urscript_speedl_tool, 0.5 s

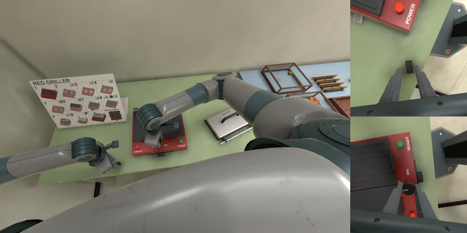R -80 653 219, 1 100 0, -18 0 -98, 30. L -313 727 128, 0 100 0, 59 0 -81, 34. Base. Camera 780, 0 87 49, 100 0 0

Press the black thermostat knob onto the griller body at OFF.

speedl(in_tool([-0.001, 0.002, 0.041, 0.00, 0.00, 0.01]), a=5) # right
rq_move(255) # right
speedl(in_tool([0.001, 0.000, 0.000, 0.00, 0.00, 0.00]), a=5) # left
rq_move(188) # left
set_base([0.000, 0.000, 0.000])
